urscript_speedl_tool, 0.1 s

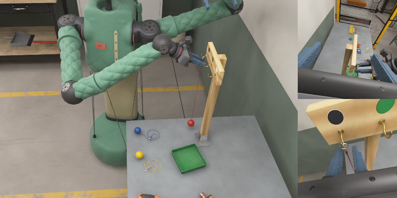R 254 789 1053, 88 47 6, 7 0 -100, 22. L 319 561 1155, 13 38 -92, -99 8 -11, 110. Camera 1279, 1 70 72, 100 -2 0

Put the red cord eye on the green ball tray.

speedl(in_tool([0.000, 0.000, 0.000, 0.02, -0.02, 0.02]), a=5) # right
rq_move(254) # right
speedl(in_tool([0.000, 0.000, 0.000, 0.00, 0.00, 0.00]), a=5) # left
rq_move(0) # left
